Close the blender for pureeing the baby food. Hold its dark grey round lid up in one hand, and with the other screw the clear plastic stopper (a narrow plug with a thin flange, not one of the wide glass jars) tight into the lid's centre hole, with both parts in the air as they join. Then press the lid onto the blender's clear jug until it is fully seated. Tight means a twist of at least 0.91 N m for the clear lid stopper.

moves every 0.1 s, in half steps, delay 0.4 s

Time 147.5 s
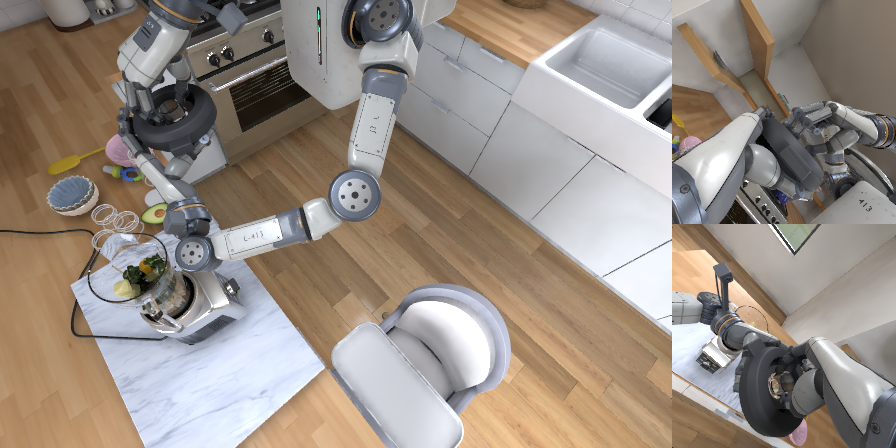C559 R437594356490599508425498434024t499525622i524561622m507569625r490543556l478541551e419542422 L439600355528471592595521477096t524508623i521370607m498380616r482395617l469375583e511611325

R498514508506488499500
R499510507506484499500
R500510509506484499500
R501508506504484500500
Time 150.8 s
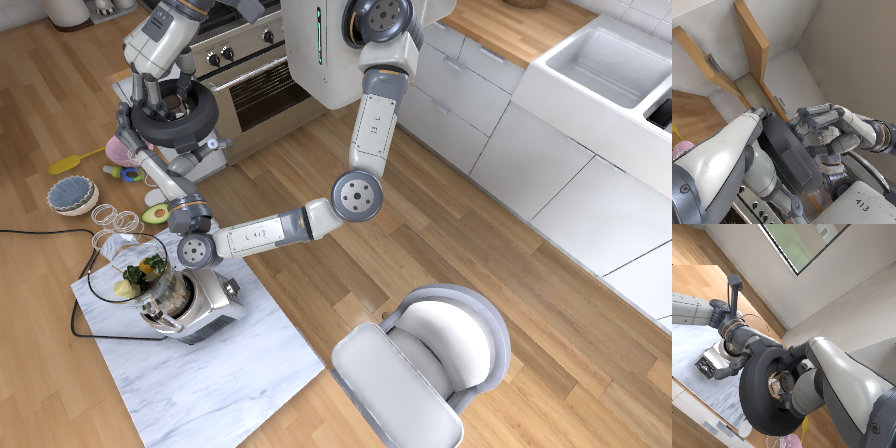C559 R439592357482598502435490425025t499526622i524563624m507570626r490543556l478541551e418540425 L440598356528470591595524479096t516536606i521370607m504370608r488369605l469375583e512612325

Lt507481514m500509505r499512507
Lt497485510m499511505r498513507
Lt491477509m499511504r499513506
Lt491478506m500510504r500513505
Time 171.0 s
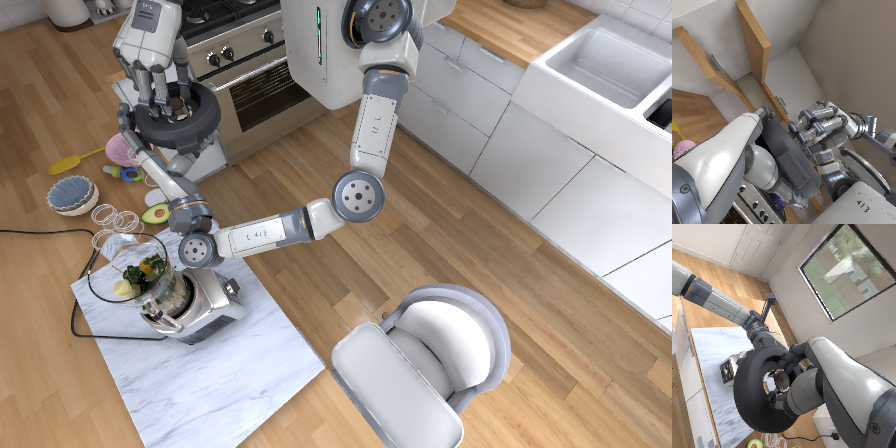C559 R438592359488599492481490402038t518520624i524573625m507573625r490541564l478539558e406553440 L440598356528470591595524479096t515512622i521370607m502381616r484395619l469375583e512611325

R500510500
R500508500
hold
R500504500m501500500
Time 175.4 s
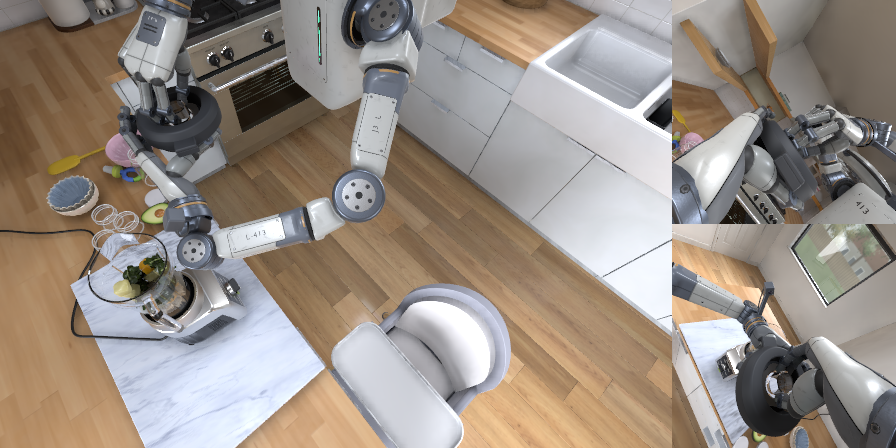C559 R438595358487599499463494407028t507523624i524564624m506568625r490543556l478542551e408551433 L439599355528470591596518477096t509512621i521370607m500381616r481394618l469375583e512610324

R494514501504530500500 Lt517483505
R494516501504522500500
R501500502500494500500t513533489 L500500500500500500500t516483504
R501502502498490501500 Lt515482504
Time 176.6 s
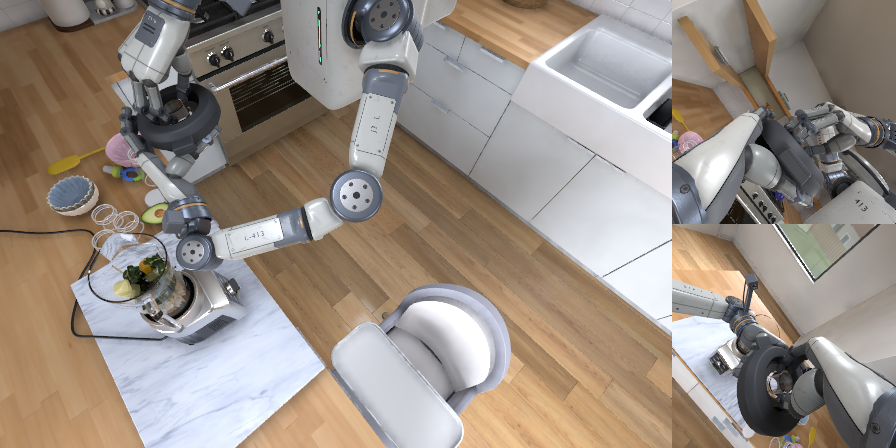C559 R438594357489599504444497417027t503524623i524564624m505568625r490543556l478542551e412548427 L440600355529470591595518476096t522513623i521370607m501382617r483397619l469375583e511610325

R498496504500486500500t507496501i499508501r500499502 L502504499499500503500
R499498503499484498500t509499502i499508501m501502500r500498506l501498505 L502504499499500503500
R499500503498476497500t509501501i499504501m501499500r500499504l501499504
R501500502495470496500t508502501i500499500m501498500 L500502500
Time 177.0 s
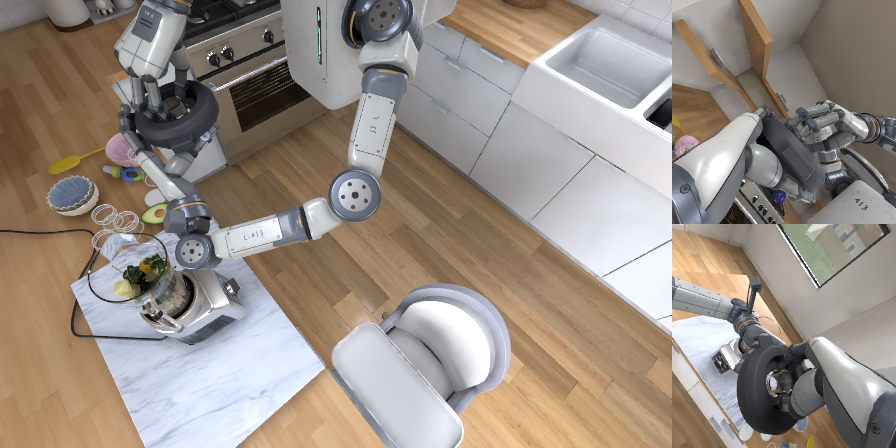C559 R438593358488599504451498413034t503521623i525568624m505572625r490543556l478542551e411548429 L439599356529470591595522477096t527511623i521370607m501381616r484396619l469375583e511611325

R499500503495470496500t507501500i500497500r500498503l501499503
R499500503497470495500r500498503
R500500500498470497500t503500500r500499503
R500500500496472498500t501500501r500500502l500500502
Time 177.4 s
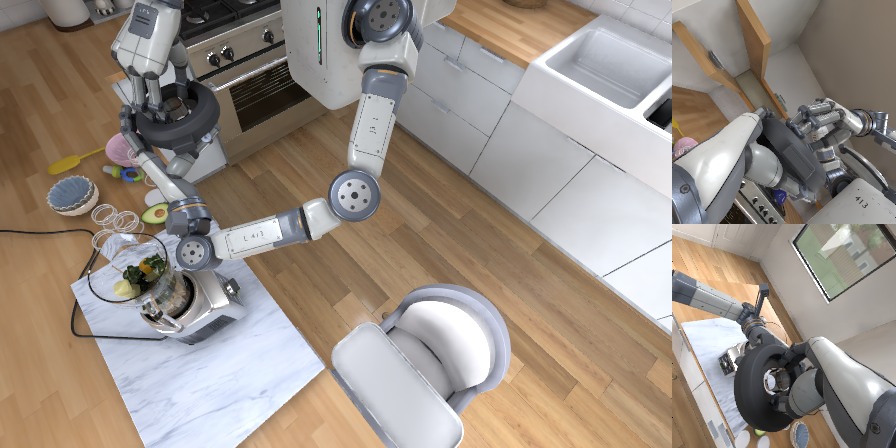C559 R438593359490599500468497405040t514520624i524575625m506574625r490541561l479540556e408551435 L440600355530470591594523477096t528511623i521370607m501381616r484396619l469375583e511611325

R500500500496478498500t499500501
R498500501498486497500t498500500r500501501
R498500501499494498500t497500500r500501501
R500500500500498500500t497499500
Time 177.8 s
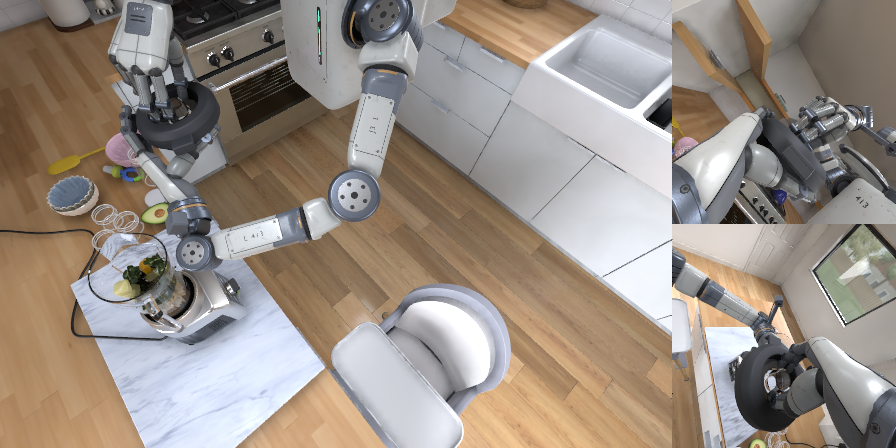C559 R438593359493600496488496401038t519521624i524573625m506574625r490539564l479539558e405555439 L440600355530470591594523477096t528511623i521370607m501381616r484396619l469375583e511611325

hold
hold
R500502500502500499500
R499504498502500496500
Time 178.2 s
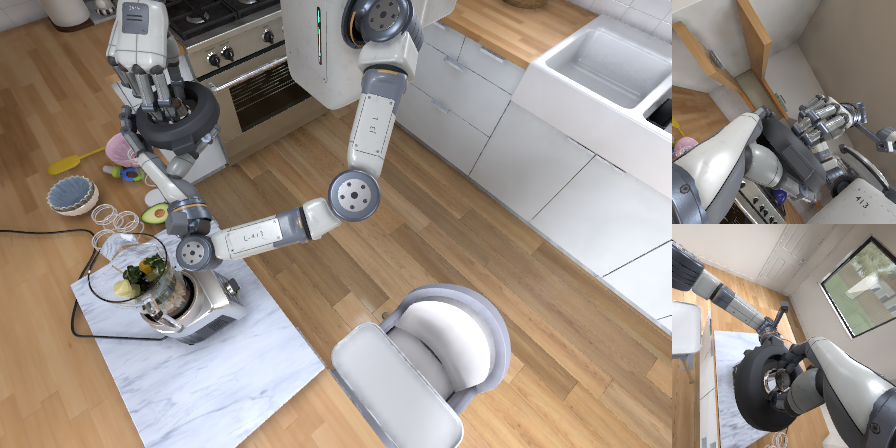C559 R438593359495600494497494400037t517521625i524573625m506573625r490540566l479539559e404558441 L440600355530470591594523477096t528511623i521370607m501381616r484396619l469375583e511611325

R499506498502500496500
R501506497502500496500t499500499
R501506497
R499506498502500499500
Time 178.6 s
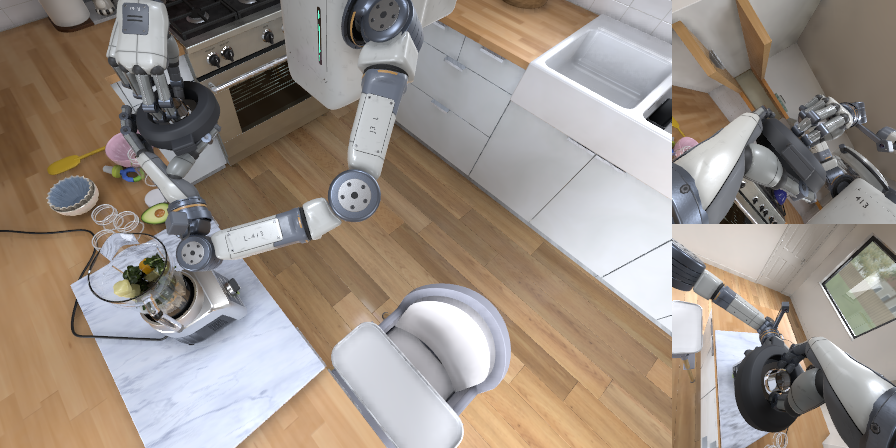C559 R438593359495600495497495400038t516520625i524573625m506573625r490540566l479539560e404558441 L440600355530470591594523477096t528511623i521370607m501381616r484396619l469375583e511611325

Rt500502500
hold
hold
Rt500505500i500496500m500495500
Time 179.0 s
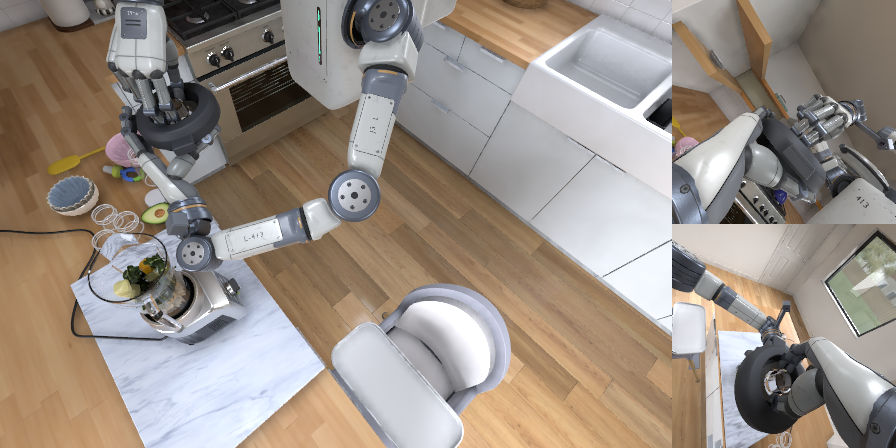C559 R438593358497600497497497400039t515519624i524573625m506573625r490540566l479539560e404559440 L440600355530471591595523477096t527511623i521370607m501381616r484396619l469375583e511611325

hold
Rt500505500i500495500m500495500
Rt501500500i500495500m499500500
Ri500495500m500501500
Ri500495500
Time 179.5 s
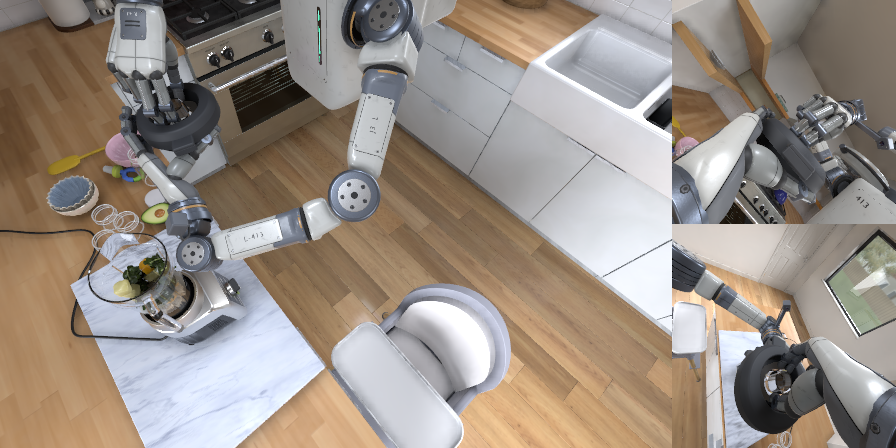C559 R438594358498600497497497400035t515521624i524572625m506570625r490540566l479539560e404559440 L440600355530470591594523477096t527511623i521370607m501381616r484396619l469375583e510611325

Rt500501500i500494500
Rt500507499i499496499m500497499
Rt501520496i499491497m500491497r500500498l500501498
Rt503531491i498486495m499486495r500500497l501500497
Rt504534489i498484495m499486495l501500497
Ri498483494m499485494r500500497l501500497
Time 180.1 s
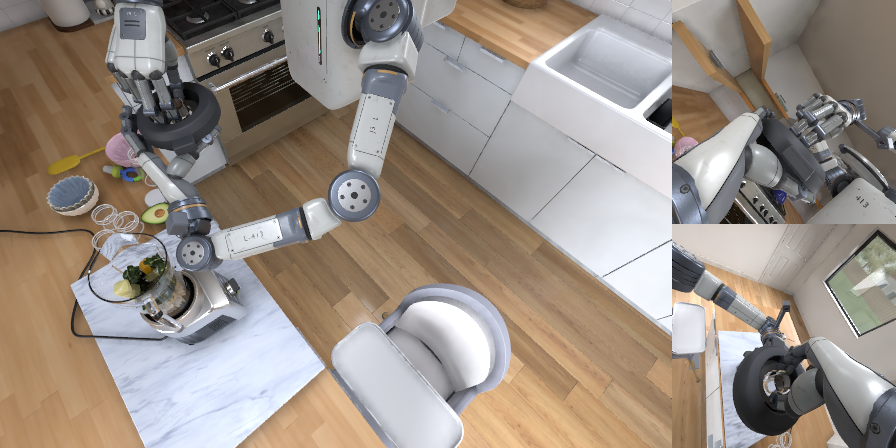C559 R438593358498600497497497400034t515520625i524567626m506570625r490540566l479539560e404559440 L440600356530470591594523477096t526511623i521370607m501381616r484396619l469375583e510611325

Rr500500497
Rr500500497l500500498
Rt503533488r500500497l500500498
hold
Rr500501497l500501498
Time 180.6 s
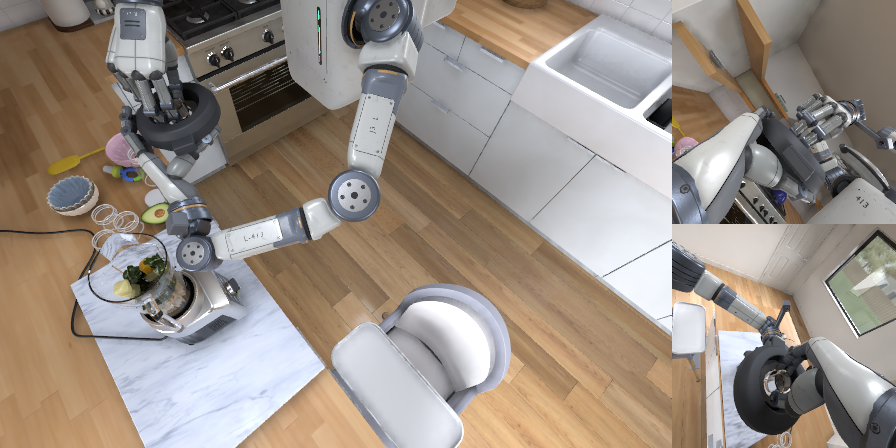C559 R438594358498600497497497400029t515523624i524566625m506567625r490540562l479539556e404559440 L440600355530470591594523477096t526511623i521370607m501381616r484396619l469375583e511611325

hold
hold
R501508502502502499500r499501499l500501499
R501512502502504499500
R502516503502508499500
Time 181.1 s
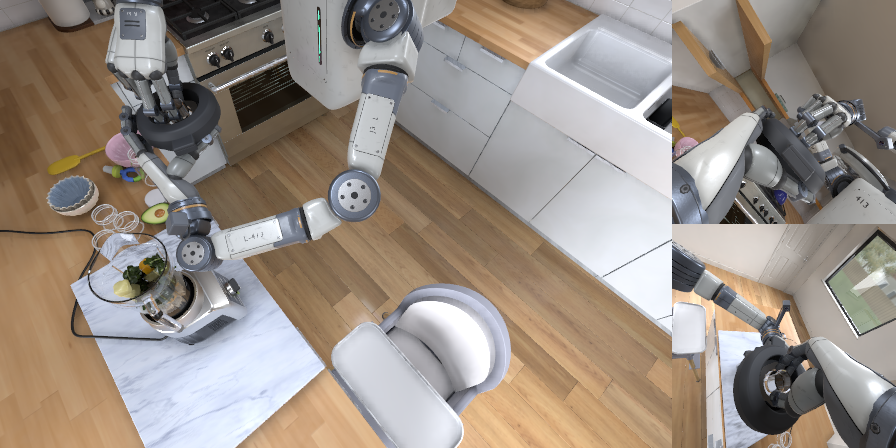C559 R438594358498600497497497400029t515523624i525566625m506567625r491541558l479540553e404559440 L440600355530470591594523477096t526511623i521370607m501381616r484396619l469375583e511611325

R502516503503512501500t504533489i497483495r500502499l500501499
R500518504503516501500
R500520504503518501500
R500518504504516502500
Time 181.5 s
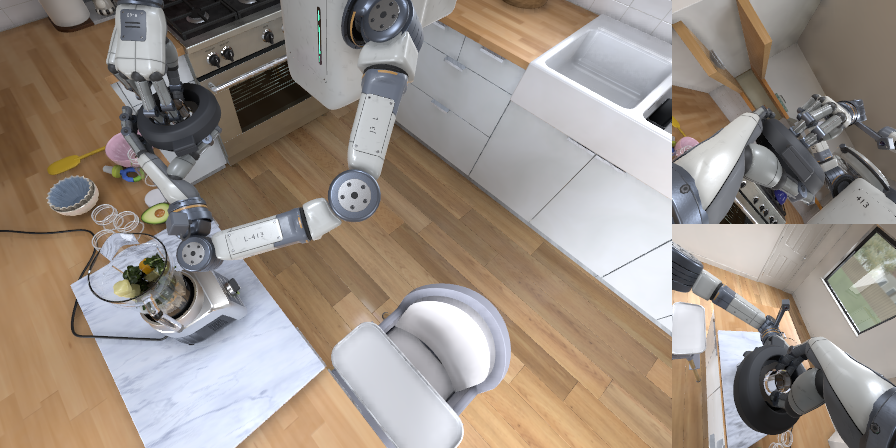C559 R438594358498600497495497400029t514523624i525566625m506567625r490541556l478541551e404559440 L440600355530470591595523477096t525511623i521370607m501381616r484396619l469375583e511611325

R499516503505514501500t508533489 L500492500t506483504
R498516504504510500500
Rt511533488 Lt507482504
Lt508482504
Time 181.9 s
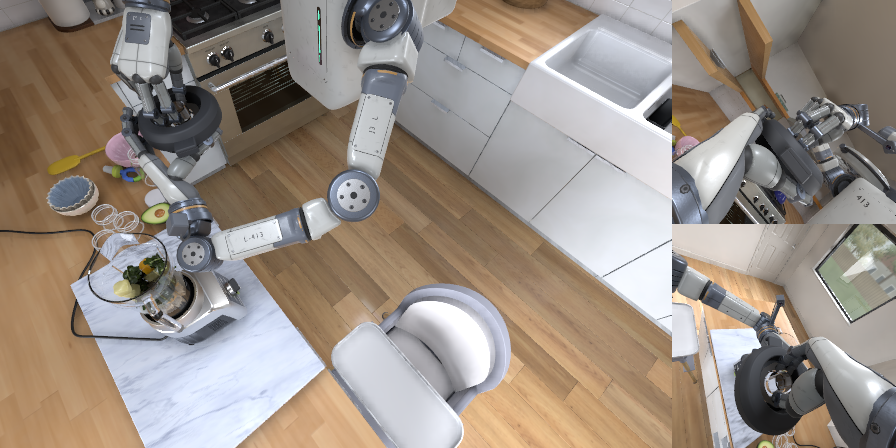C559 R438595358498600497484497401028t511523624i525565625m506568625r490543556l478542551e404558439 L440601355530470591595523476096t521512623i521370607m500381616r482396619l469375583e510612326

hold
hold
R498516504504510500500t512533488
R498516504505518501500
R498518504505520501500
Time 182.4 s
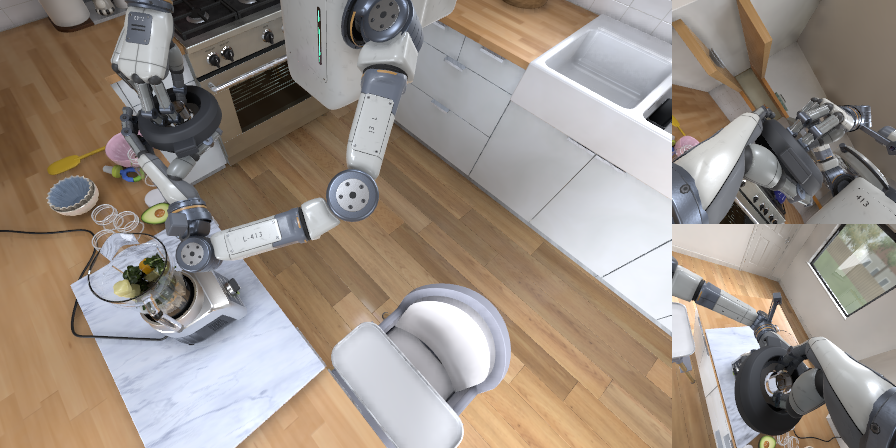C559 R438595358498600498479497402028t511523624i525564625m506568625r490543556l478542551e405557438 L440601355530470591594523476096t521512623i521370607m500381616r482396619l469375583e510612326

R498518504507520501500t514534488i495484494m499484494
R498516504507522501500
R497516502504520500500t517534488
R496518505504514500500
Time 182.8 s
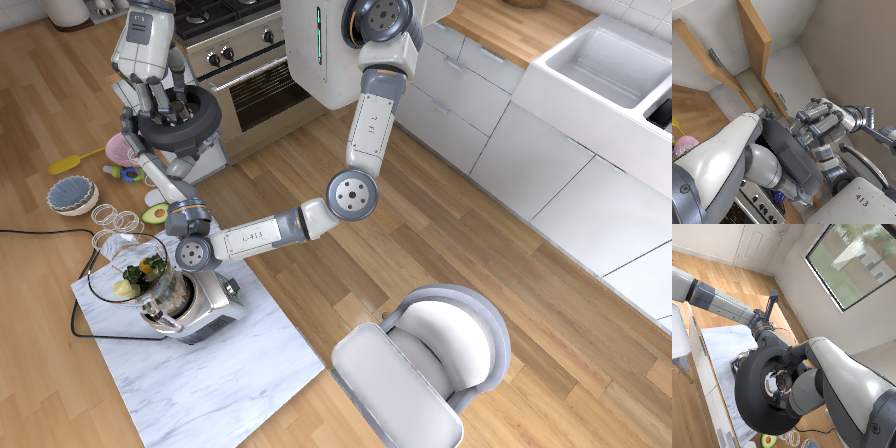C559 R438595358497600499472498404028t510523624i526564625m506568625r490543556l478542551e405556437 L440601355531471591594523476096t522512623i521370607m500381616r482396619l469375583e510612326

Rt521534487i497485495
hold
Rt522535487
hold
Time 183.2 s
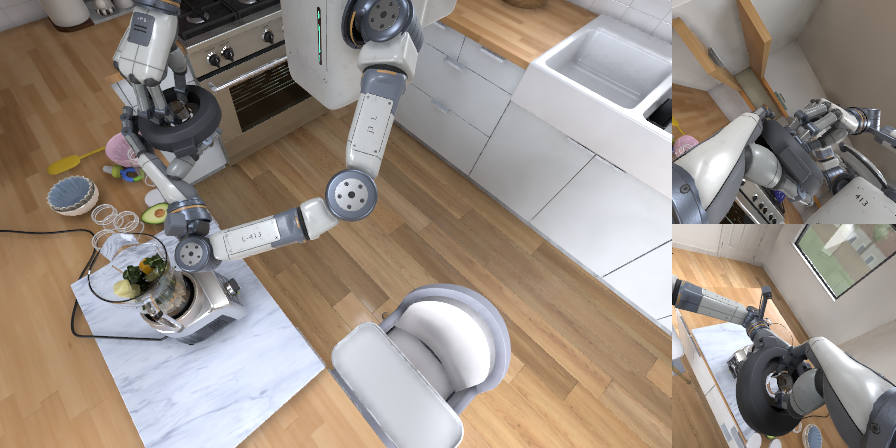C559 R438595358498600500462499408027t507523623i524563624m506568625r490543556l478542551e407554434 L440601355531470590594523475096t523512623i521370607m499381616r482397619l469375583e509611326

hold
R496516505505518501500
R496516505507530501500
R497516502507534501500
R497518502507532501500
R496516505505526501500
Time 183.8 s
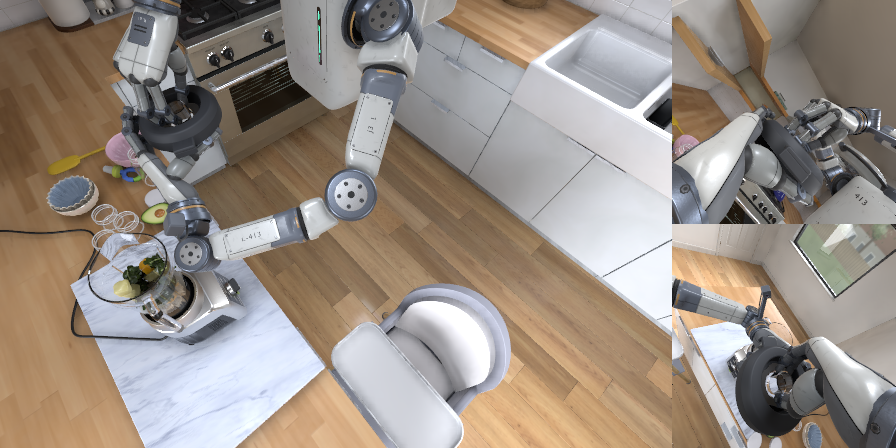C559 R438595358498600500461499408027t507523623i525563624m506568625r490543556l478542551e407554434 L440601356531470590594523475096t523512623i521370607m499381616r482397619l469375583e509611326

R494516506505518501500t526535487i496486495m499483493e508490491
R494516506504514500500
R494516506504514500500
R496516505504514500500
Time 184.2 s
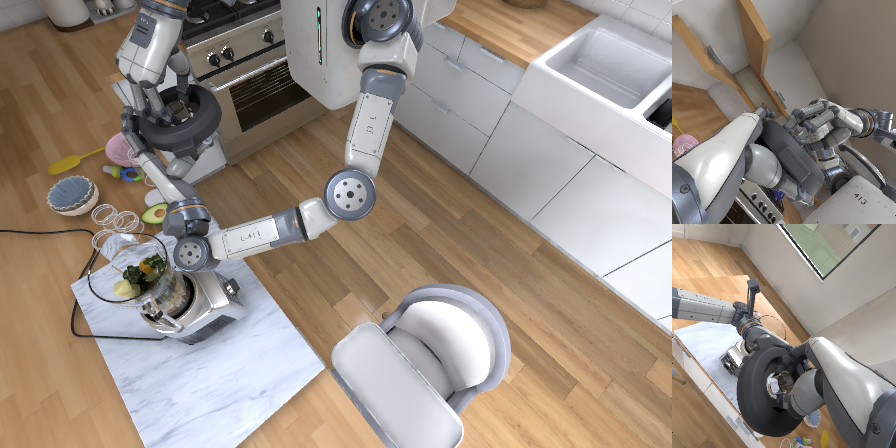C559 R439595358498600503445501417026t504524623i525561624m506568625r490543556l478542551e409551430 L440601356532470590594523474096t523512623i521370607m499382616r482397619l469375583e509611326

R496516505505514501500
R494516506505514501500
R494516506504514500500m498482492
R494516506504514500500
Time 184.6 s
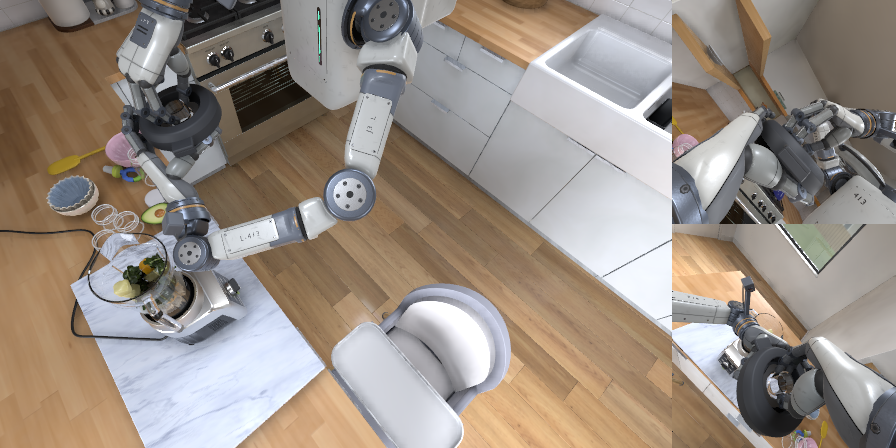C559 R438595358498600503441502420026t503524623i525561624m507568625r490543556l478542551e411549429 L440601356532470590594523474096t524512623i521370607m499382616r482397619l469375583e509611326

R496516505504514500500
hold
R497516506505512501500
R495516507
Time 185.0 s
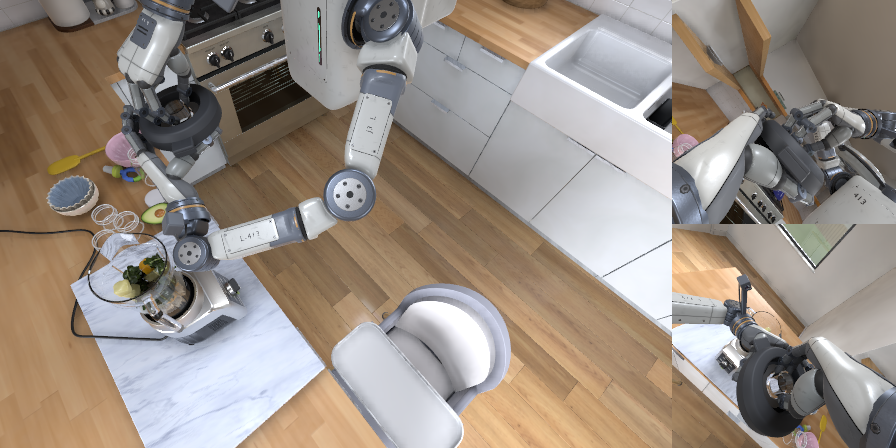C559 R438595358499600504437502422025t503524623i525561624m506568624r490543556l478542551e411549428 L440601356532470590594523474096t524512623i521370607m499382616r482397619l469375583e509611326

hold
hold
R497512506502494499500
R499508505500480500500
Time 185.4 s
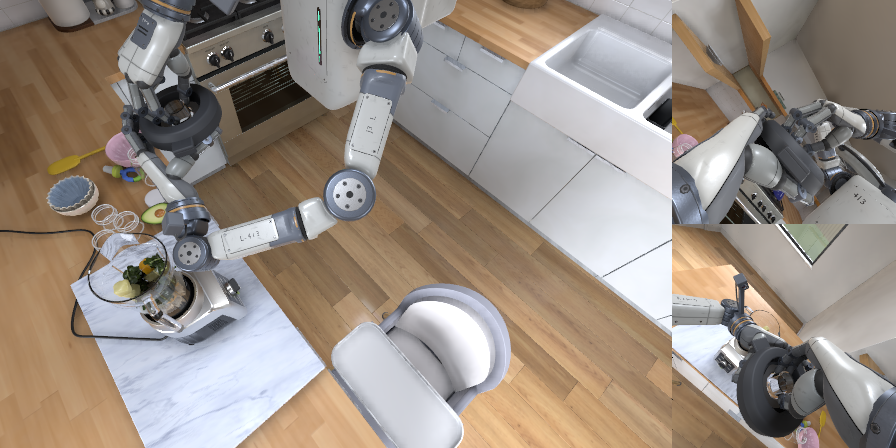C559 R438595358498600505435502424025t502524623i525561624m506568624r490543556l478542551e412548427 L440600356533470590594523474096t524512623i521370607m499382616r482397619l469375583e509611326

R500506504498474501500
R503504505497470499500
R503502505499470498500
R504500502499474498500
R504502502500484500500m500484493
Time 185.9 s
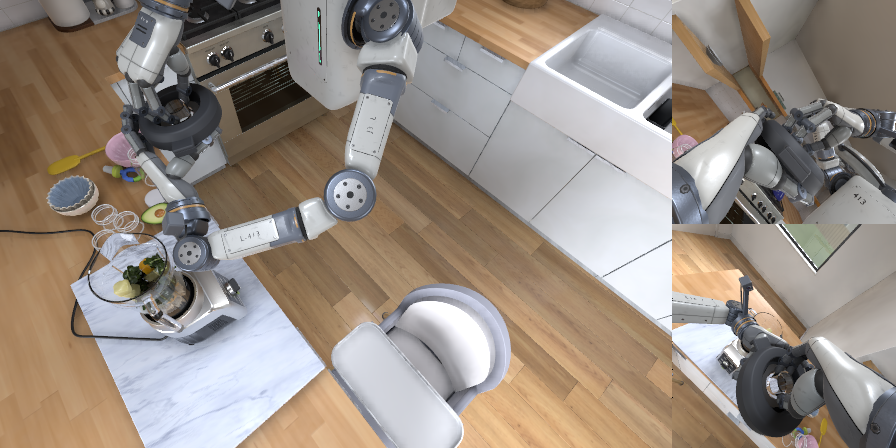C559 R438595358498600503442502419026t504523623i525562624m505568624r490543556l478542551e410549429 L440600356532470590594523474096t524512623i521370607m499382616r482397619l469375583e509611326

R504504502500496500500
Rt518535487i496481494m500485494 Lt502481505
hold
R503506501500500500500 Lt501485504m502507501r502503500
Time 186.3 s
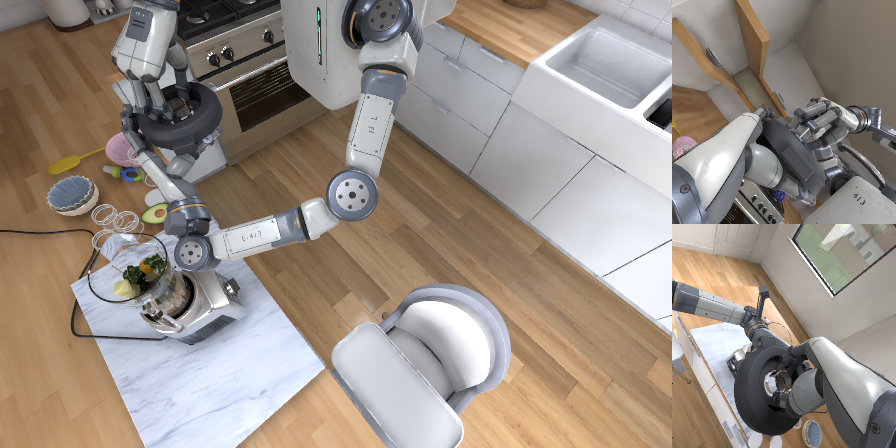C559 R439593358499600500462500407028t512523624i525565625m505567624r490543556l478542551e407553435 L440600355532470590594524475096t526512623i521370607m501383617r484398620l469375583e510611326

R503506501500492500500 Lt499494502m501502501r501501500
R501504502500482500500 Lt499500500m500499499r500499500
R501502502498478501500 Lt501502498m500496497r500496500
R500500500497480499500 Lt502503497m500494495
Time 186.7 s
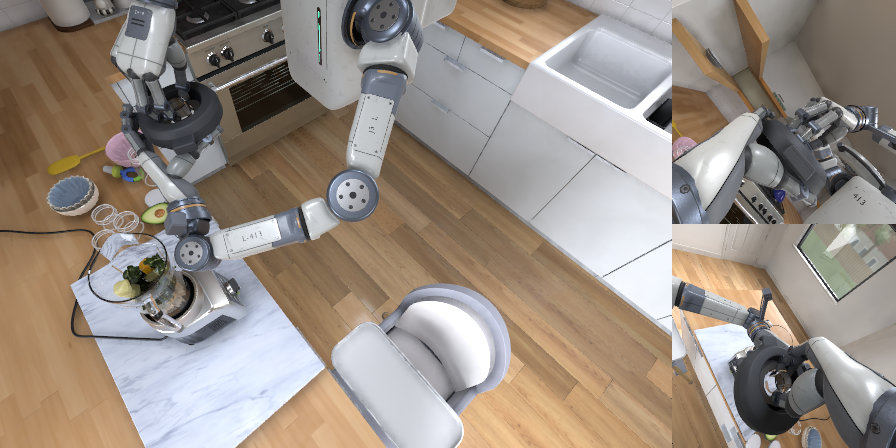C559 R439593358498600500465499406028t513523624i525565625m505567625r490543556l478542551e407553436 L440600355531470590594524475096t527513622i521370607m501383617r484398620l469375583e510611325

R500498500497488499500t511534487i496480493m501488495 Lt499513491m501490493r501478490
Lt491521480m502491494r501467479
Rt499532489i497478492m501492496 L500504496t492519479r504476483
Rt491523494i498482494m500498498 L498504488t490511485r503492493
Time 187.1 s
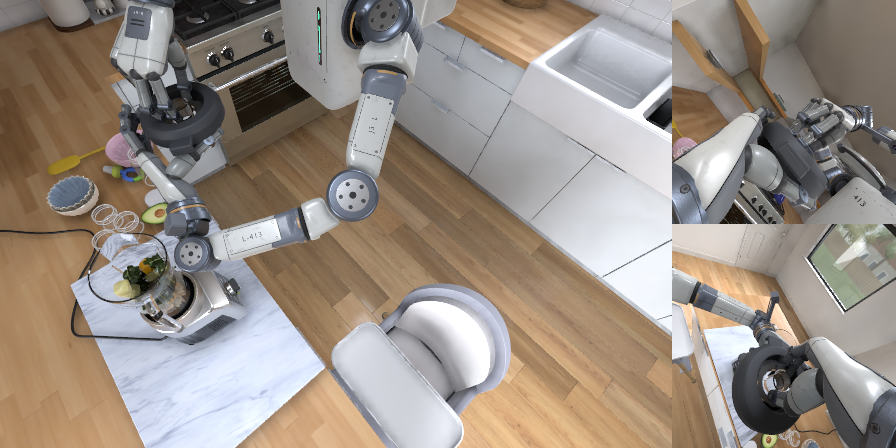C559 R439593358498600499477498403028t521522624i525566626m504564624r490543556l478542551e405555437 L440599355531470590594524476096t525517621i521370607m501381616r483397620l469375583e510611325

Rt487520495i498483495m500500499 L493502476t498503497r502502501
Rt486521495 L492502466t502501500m501499500
Rt488522494m501497498 L493502456t504500501
R500500500 L497502451497498499500r501500501
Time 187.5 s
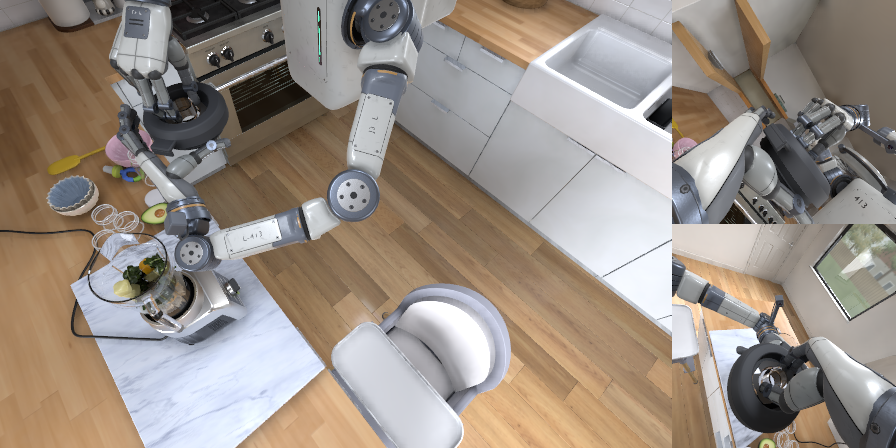C559 R439593358499600497482497402023t536525623i523567626m505559623r490543556l478542551e405557439 L440599355530470591594523476096t516535606i521370607m503371608r485367603l469375583e510611325

Rt495523493i499484495m501493497 L514504444493494499500
L533506440486492499500
L554510437479488500500
Rt498523493m501491496 L570514437475484500500
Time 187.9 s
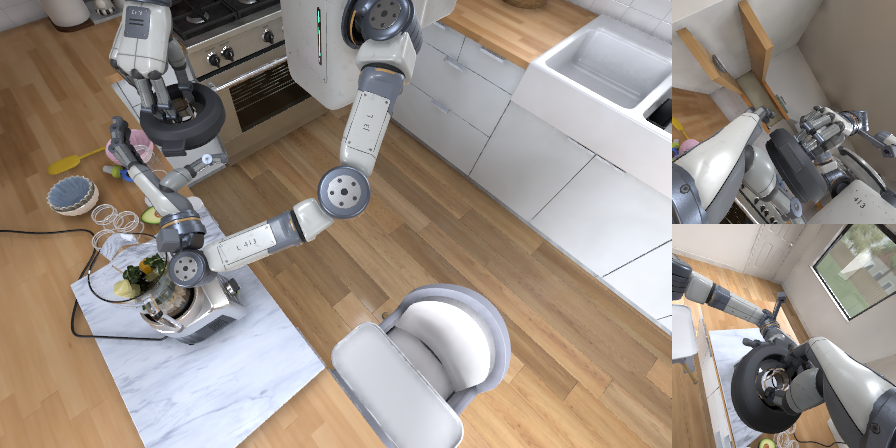C559 R439593358499600497482497402028t523524625i523568626m505565624r490543556l478542551e405557439 L438600348530470591594523477096t515537605i521370607m504369608r487369604l469375583e506609326

L572518445472482500500
L566522458469480499500
L559532474469480499500
L549536486469482499500
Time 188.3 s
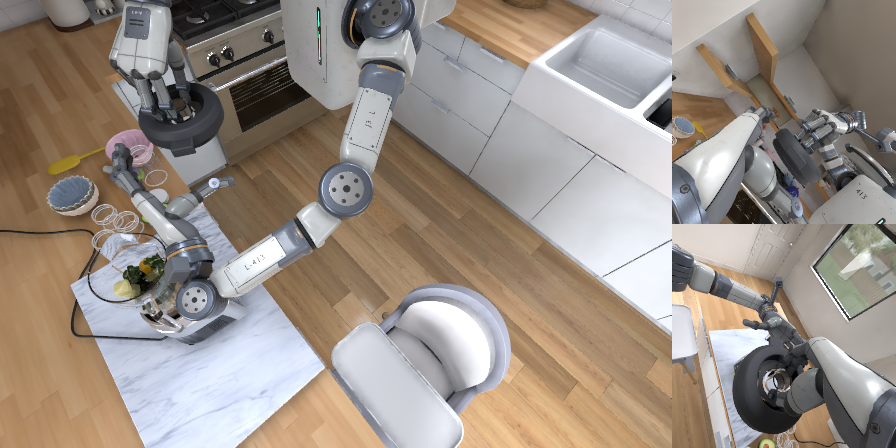C559 R439594358499600497482497402028t519523624i525567626m505567624r490543556l478542551e405557439 L445601335523480595596521481096t515537606i521370607m504369608r488369604l469375583e508605323

L543540494469482499500
L540542498470482501500
L541544500470480501500
Rt499523494m500490497 L539542501469480499500
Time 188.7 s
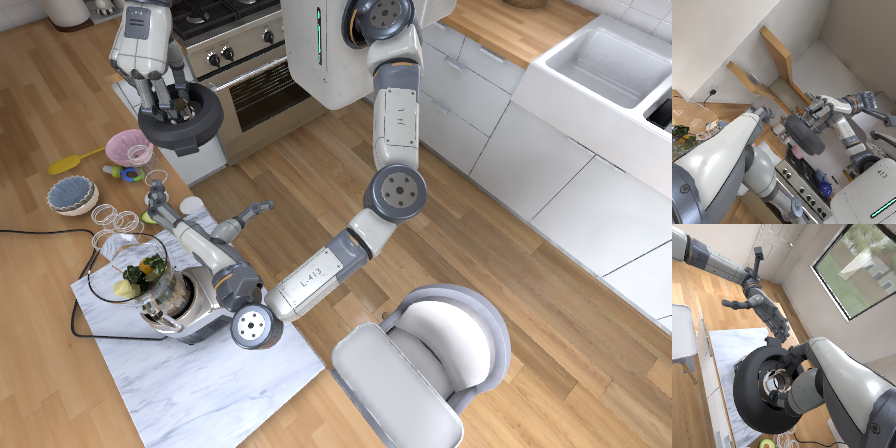C559 R439594358499600497482497402029t516523624i525567626m506567624r490543556l478542551e405557439 L459607326508501600598517491096t515537606i521370607m504369608r488369604l469375583e526601318

L539542501469482499500
L538540502469482499500
L535538501472482500500
L531532501477486499500
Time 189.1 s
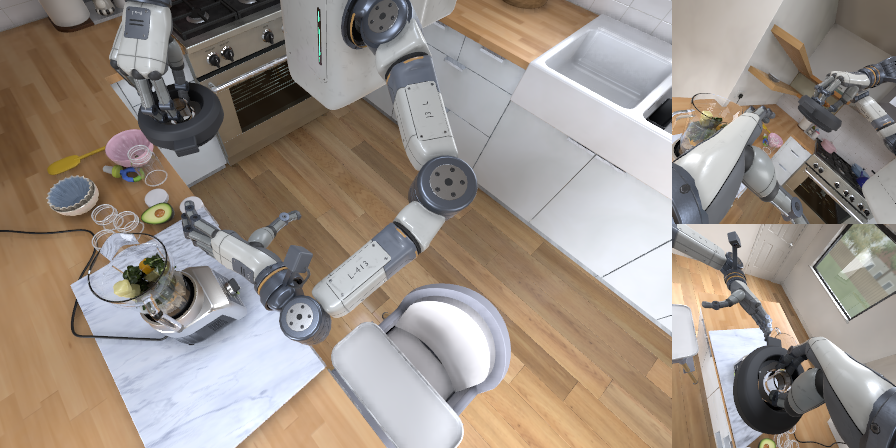C559 R439594358499600497482497402029t516523624i525567626m506567624r490543556l478542551e405557439 L467617325494524597599515502096t515537606i521370607m504369608r488369604l469375583e543597319

L522522502484490500500
L513514502491494500500
L504508500496496500500
Rt503524493
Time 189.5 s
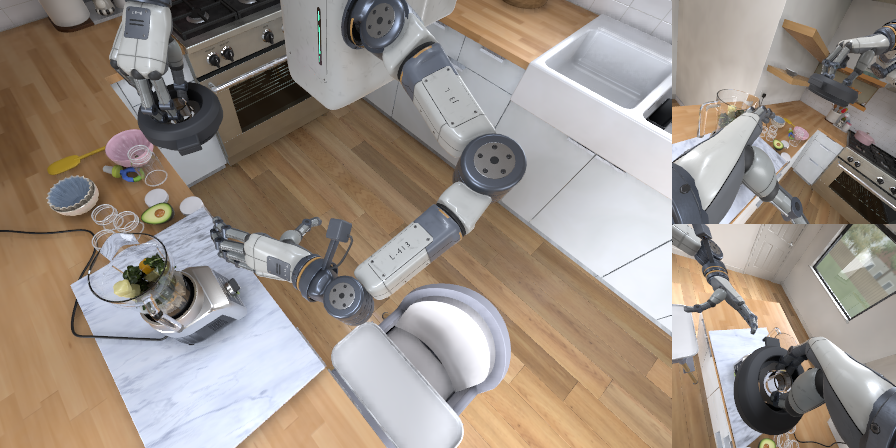C559 R439594358499600497482497402029t514523625i525566626m505567625r490543556l478542551e405557439 L475627325481545587598516513096t515537606i521370607m504369608r488369604l469375583e557590322

L500500500
hold
hold
hold
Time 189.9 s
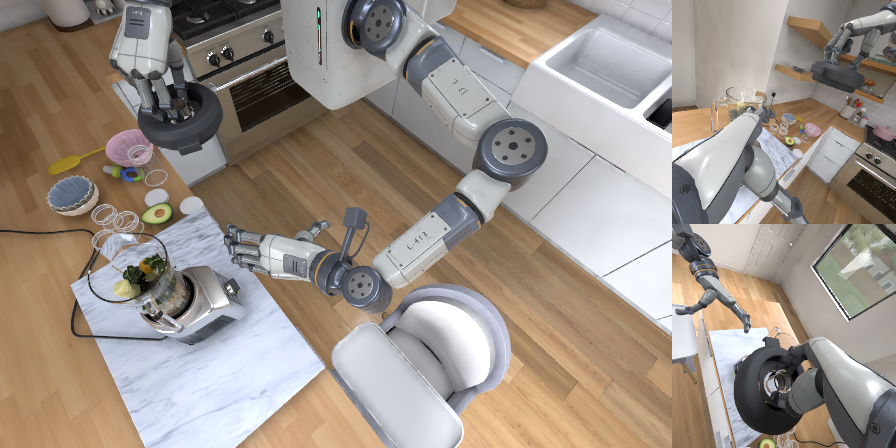C559 R439594358499600497482497402029t514523625i525566626m505567625r490543556l478542551e405557439 L478631325476552582597517517096t515537606i521370607m504369608r488369604l469375583e561586324

R495502491
R491506480501502502500
R484512463501506502500
R474516446501508502500
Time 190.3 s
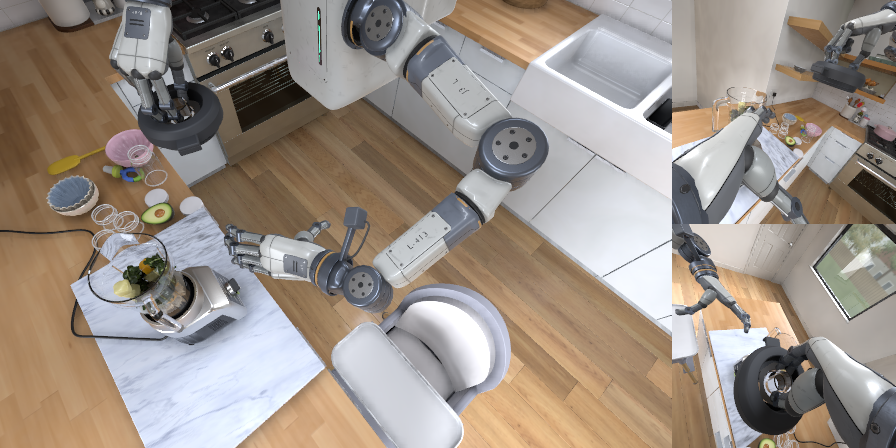C559 R439593358499600497482497402029t514523624i525566626m505567625r490543556l478542551e405557439 L478631325476552582597517517096t515537606i521370607m504369608r488369604l469375583e561586324

R466522432501510502500
R462524425499510503500t504525492i497485495m500489496
R463528422499510503500t504528491i496483495m500487496
R463530422500510504500t504531489i496481494m500486495
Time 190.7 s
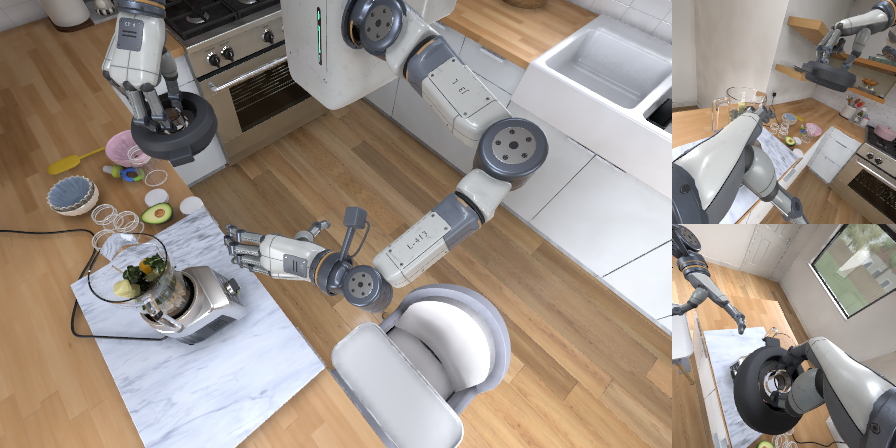C559 R436595352498600498479498402029t514523625i525566626m505567625r490543556l478542551e405557435 L478631325476552582597517517096t515537606i521370607m504369608r488369604l469375583e561586324

R464534424500510504500t504533488i497480493
R465536426498510504500t503533488m501486494
R463542427499510503500
R464542429499508503500
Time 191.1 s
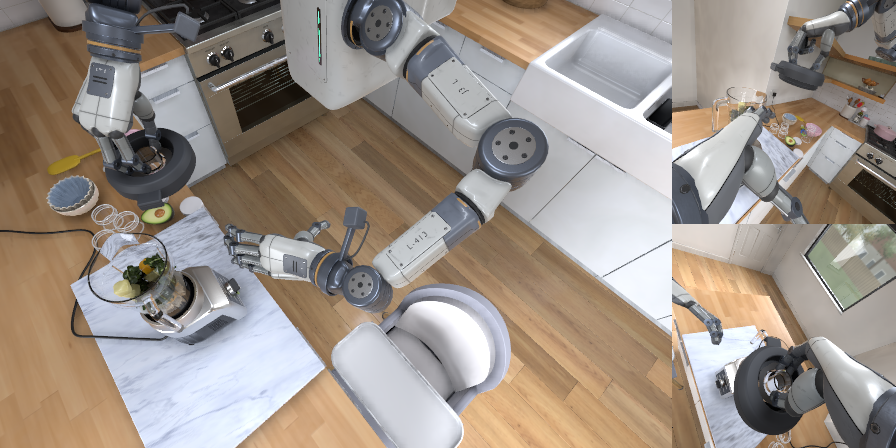C559 R428601336496600499472498404029t515523624i524567626m505567625r490543556l478542551e409560424 L478631325476552582597517517096t515537606i521370607m504369608r488369604l469375583e561586324

R468538435499508503500
R473532444498506501500
R482522460498504501500
R489512476
